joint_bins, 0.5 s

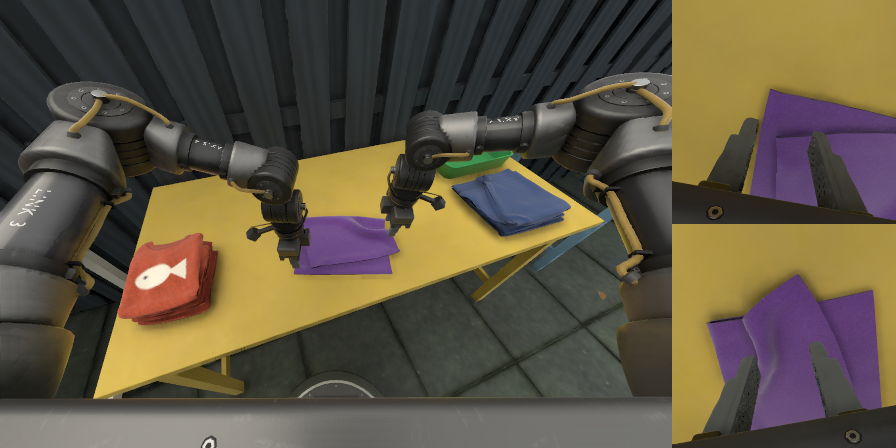R joints 101 22 -110 103 -70 -1 81, 544 -159 921, 14 2 -99, -99 2 -14, 42. L joints 99 14 -115 109 -66 -1 93, 467 109 876, 3 0 -100, 100 -2 3, 42. Torso joints 726. Base. Camera 128 0 1418, 65 0 -76, 0 -100 0

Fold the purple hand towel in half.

130 125 114 155 137 136 156 96 123 127 126 121 130 128 122 97 129 128 128 128
